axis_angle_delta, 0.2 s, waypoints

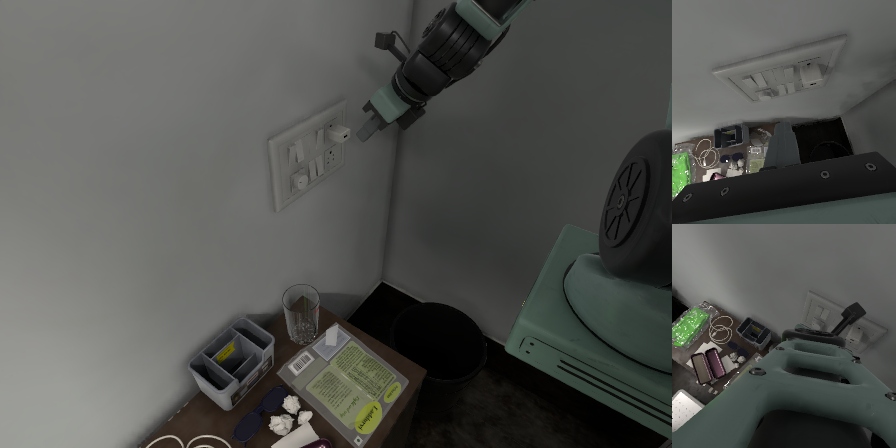R 662 -333 941, 60 0 -80, 0 -100 0, 0. Camera 303 243 1287, 46 -62 -63, -80 -60 1

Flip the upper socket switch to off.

position: 1.8 -0.6 -1.3; rotation: -0.01 -1.00 0.05 10.2; gripper: 0.0
